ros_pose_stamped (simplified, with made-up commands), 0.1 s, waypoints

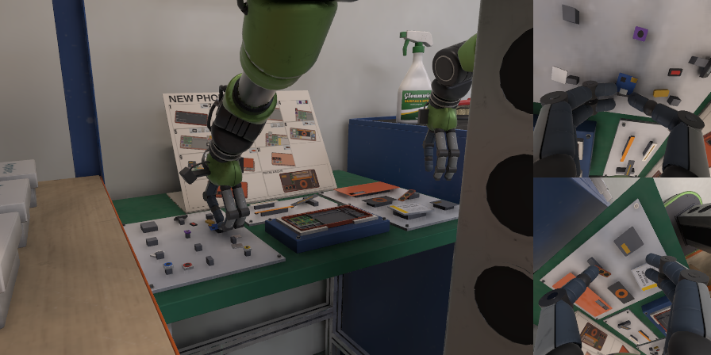R 297 -291 87, 0 0 -100, -87 50 0, 65, tips 0 -42 146, 12 40 147, -12 40 147. L 386 183 11, 6 1 -100, 99 14 6, 14, tips 0 16 129, 12 -15 131, -12 -15 131. Base. Camera -282 428 271, 87 -44 -23, -46 -89 -2
right_pose: {position: {x: 0.2975, y: -0.2914, z: 0.0868}, orientation: {x: -0.500, y: 0.866, z: 0.000, w: 0.001}}
right_gripper: {position: 0.0649}
right_thumb: {thumb_x: 0.0000, thumb_y: -0.0418, thumb_z: 0.1456}
right_index: {index_x: 0.0115, index_y: 0.0403, index_z: 0.1467}
right_middle: {middle_x: -0.0115, middle_y: 0.0402, middle_z: 0.1467}
left_pose: {position: {x: 0.3857, y: 0.1830, z: 0.0106}, orientation: {x: 0.657, y: 0.754, z: 0.021, w: 0.018}}
left_gripper: {position: 0.0138}
left_thumb: {thumb_x: 0.0000, thumb_y: 0.0159, thumb_z: 0.1292}
left_index: {index_x: 0.0115, index_y: -0.0148, index_z: 0.1309}
left_middle: {middle_x: -0.0115, middle_y: -0.0153, middle_z: 0.1309}
base: {forward: 0.0000, left: 0.0000, turn_left: 0.000}

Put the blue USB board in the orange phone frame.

right_pose: {position: {x: 0.2978, y: -0.2919, z: 0.0865}, orientation: {x: -0.498, y: 0.867, z: -0.001, w: 0.001}}
right_gripper: {position: 0.0653}
right_thumb: {thumb_x: 0.0000, thumb_y: -0.0421, thumb_z: 0.1456}
right_index: {index_x: 0.0115, index_y: 0.0401, index_z: 0.1467}
right_middle: {middle_x: -0.0115, middle_y: 0.0404, middle_z: 0.1464}
left_pose: {position: {x: 0.3855, y: 0.1830, z: 0.0104}, orientation: {x: 0.653, y: 0.757, z: 0.020, w: 0.017}}
left_gripper: {position: 0.0043}
left_thumb: {thumb_x: 0.0000, thumb_y: 0.0108, thumb_z: 0.1298}
left_index: {index_x: 0.0115, index_y: -0.0096, index_z: 0.1308}
left_middle: {middle_x: -0.0115, middle_y: -0.0101, middle_z: 0.1309}
base: {forward: 0.0005, left: 0.0003, turn_left: 0.000}
